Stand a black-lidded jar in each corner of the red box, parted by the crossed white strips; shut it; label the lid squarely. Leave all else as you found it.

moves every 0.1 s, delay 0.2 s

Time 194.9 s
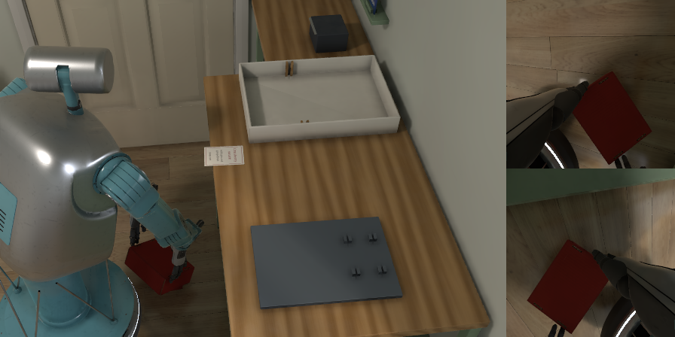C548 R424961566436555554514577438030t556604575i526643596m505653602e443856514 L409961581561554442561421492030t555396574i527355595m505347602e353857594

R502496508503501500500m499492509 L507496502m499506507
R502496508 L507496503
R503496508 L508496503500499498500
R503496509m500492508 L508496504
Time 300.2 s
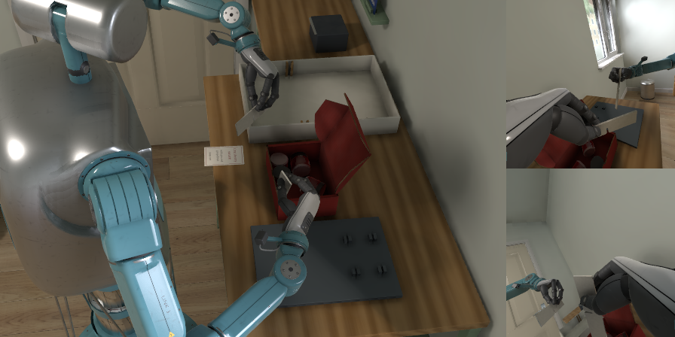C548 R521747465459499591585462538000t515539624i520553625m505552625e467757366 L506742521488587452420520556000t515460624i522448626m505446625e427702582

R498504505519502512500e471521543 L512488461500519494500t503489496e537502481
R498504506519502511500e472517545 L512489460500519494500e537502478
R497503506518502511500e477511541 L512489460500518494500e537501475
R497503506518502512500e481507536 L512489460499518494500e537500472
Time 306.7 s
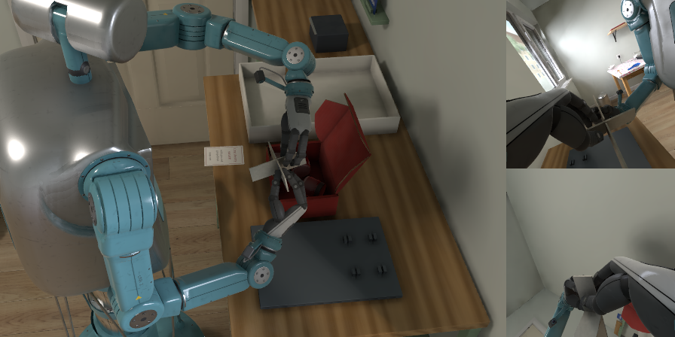C548 R519747469478434572597483514000t515539624i520553625m505552625e446767400 L522745481479591465471529591023t516472624i521433626m505434625e464708552

L496489503499496501500t500501500
L495487505499490502500
L493489507498485504500
L492492507497479505500e478493528
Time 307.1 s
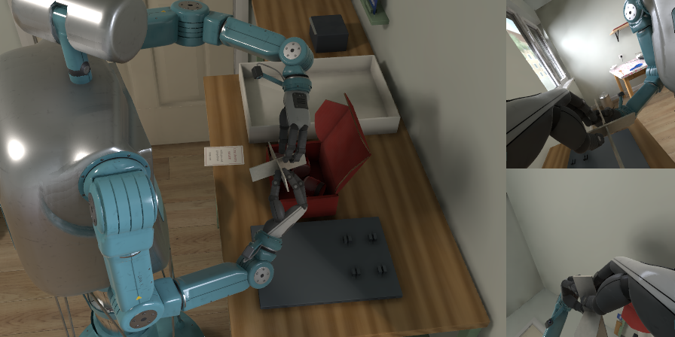C548 R519747469478434572597483514000t515539624i520553625m505552625e446767400 L520741482480591463465529589025t515473624i521432625m505433625e462707556

L492495507496474506500e474490530
L492497506496472507500e474486528
L493499505495472507500e477481524
L494501504496474507500
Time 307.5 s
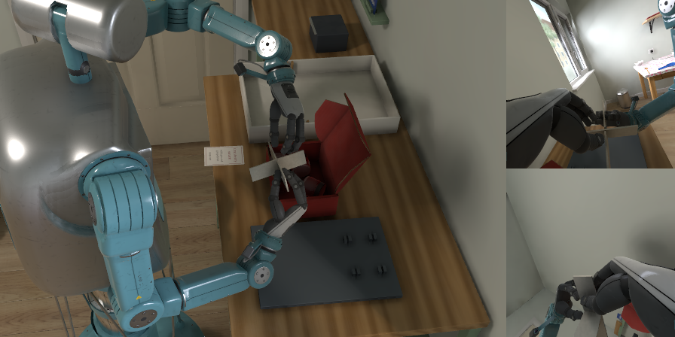C548 R519747469478434572597483514000t515539624i520553625m505552625e446767400 L517739485489587452431528567026t515473624i521432625m505433625e452702568

L496501503496476506500
L496501503497478505500e494462505
L496502502497482505500e496475502
L496502500497485505500e494504504
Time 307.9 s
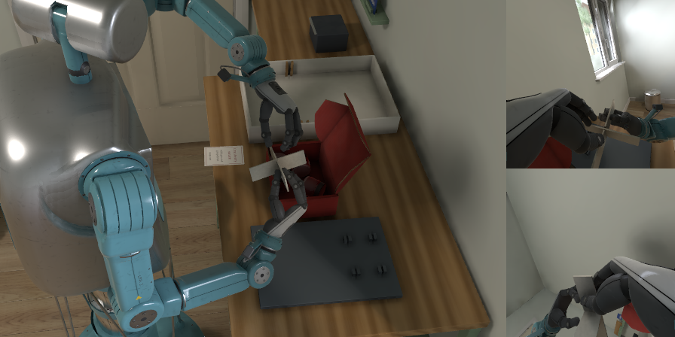C548 R519747469478434572597483514000t515539624i520553625m505552625e446767400 L515739486500584446411525539026t515473624i521432625m505433625e446690573

L497502500497485504500e491529506
L498503502497481505500
L497503503497475506500
L497504502496473506500
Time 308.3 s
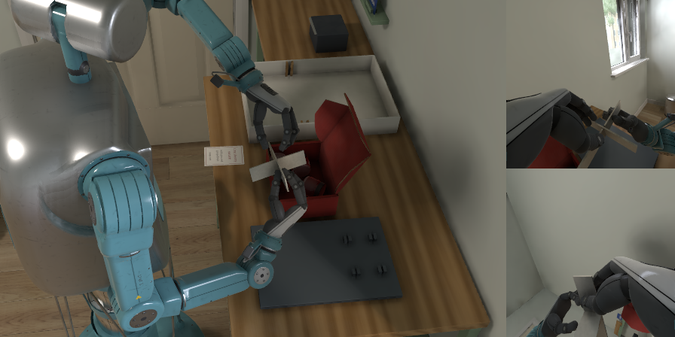C548 R519747469478434572597483514000t515539624i520553625m505552625e446767400 L514740486506582443404520520026t515473624i521432625m505433625e443697575

Rt502512495 L497503502496475505500
L498502501497481504500
L499501500498487503500
L499501500499493501500
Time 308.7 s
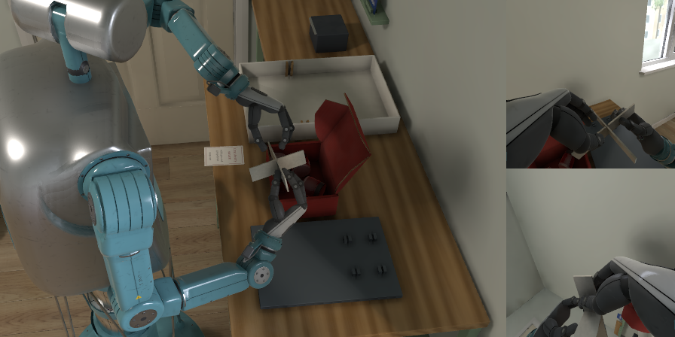C548 R519747469478434572597483514000t515539623i520553625m505552625e446767400 L514741487520580443402512483026t515473624i521432625m505433625e442708573

hold
hold
hold
L501502500
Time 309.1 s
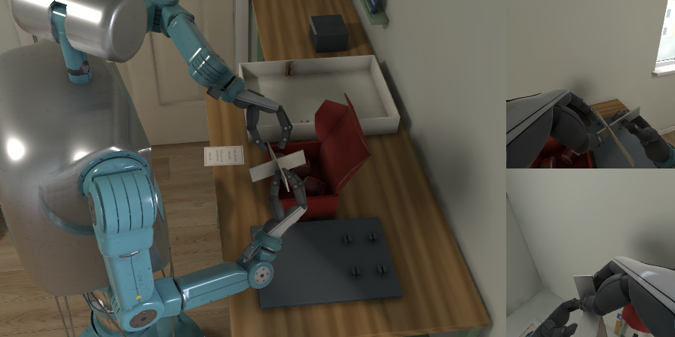C548 R519747469478434572597483514000t515539623i520553625m505552625e446767400 L513742487522580444403512479026t515473624i521432625m505433625e442710573

L501505499500500501500
L502510498500499501500
L503513498
L503515498499499500500
L503514498e501507497
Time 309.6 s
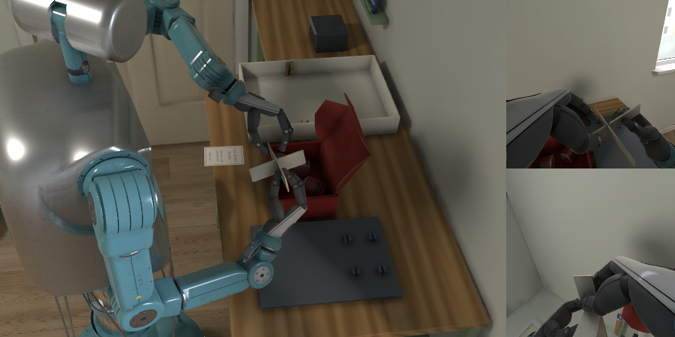C548 R519747469478434572597483514000t515539623i520553625m505552625e446767400 L514745486522580444403511478026t515473624i521432625m505433625e443712572

L502511498
L502507499500499500500
hold
hold
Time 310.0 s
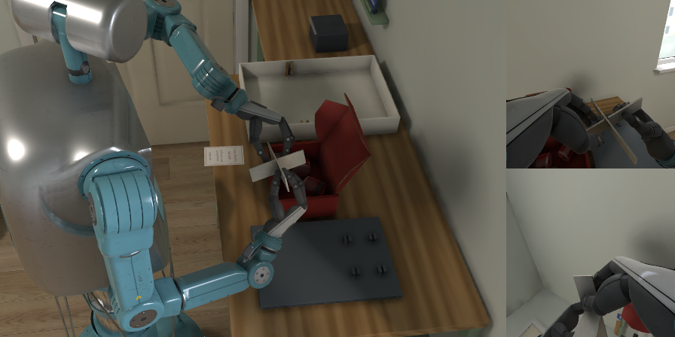C548 R519747469478434572597483514000t515539623i520553625m505552625e446767400 L515750486522579443403511477026t515473624i521432625m505433625e443715571

L500500500
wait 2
Lt500495500i500505500m499505500
hold
Li500505500m500505500
Lt500496500i500506500m500506500
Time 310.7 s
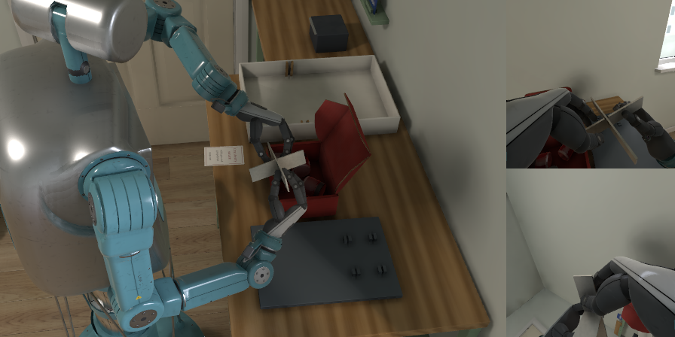C548 R519747469478434572597483514000t515539623i520553625m505552625e446767400 L515750486522579443403511477019t515470624i521436626m504436626e443715571

Lt500496500i500505500m500506500
Lt500496500i500506500m500506500
Lt500496500i500506500m500506500
Lt500496500i500506500m500506500
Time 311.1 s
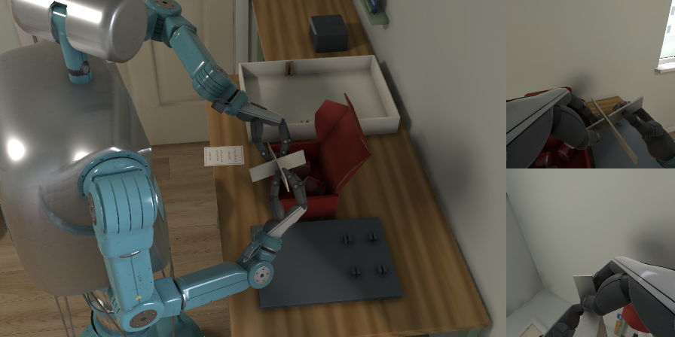C548 R519747469478434572597483514000t515539623i520553625m505552625e446767400 L515750486522579443403511477006t515465624i521443626m504444626e443715571

Lt500496500i500506499
Lt500499500i500503499m500502499
Lt500495498i499503498m500502498
Lt501490497i499506498m500503498
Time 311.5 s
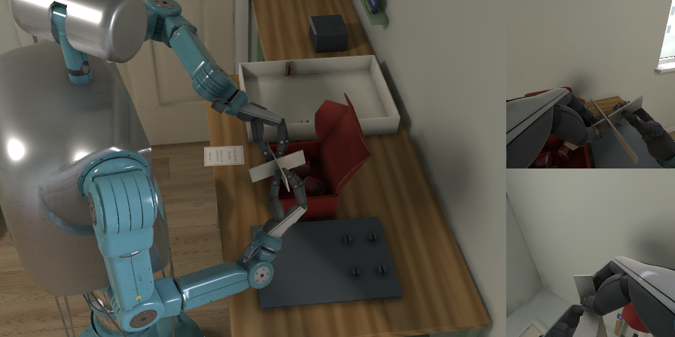C548 R519747469478434572597483514000t515539623i520553625m505552625e446767400 L515750486522579443403511477001t515464625i521448625m504448626e443715571

Lt501487495i499508497m501504498
Lm501505498
Lt501488496i499508497
Lm500505498
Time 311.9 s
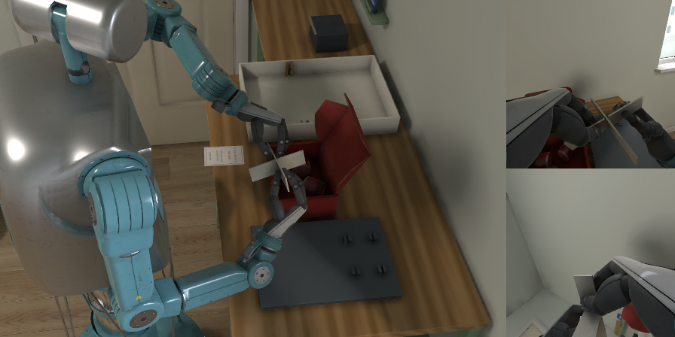C548 R519747469478434572597483514000t515539623i520553625m505552625e446767400 L515750486522579443403511477000t515462624i521448625m504448625e443715571

hold
hold
Rt500506498i500496499m500498499
R500501499t499500500i500499500m500499500
Rt500499500i500501500m500501500
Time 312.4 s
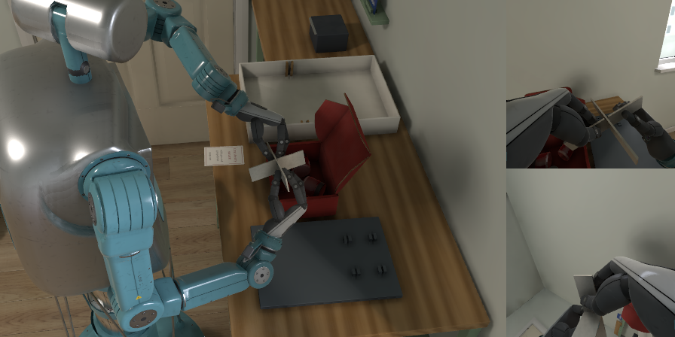C548 R519747469478434572597483514000t515539623i520553625m504552625e446767400 L515750486522579443403511477000t515462624i520449625m504449625e443715570

Rt500499500i500502500m500502500
Rt500499500i500502500m500503500
Rt500498500i500503500m500503500
Rt500491500i500509500m500511500
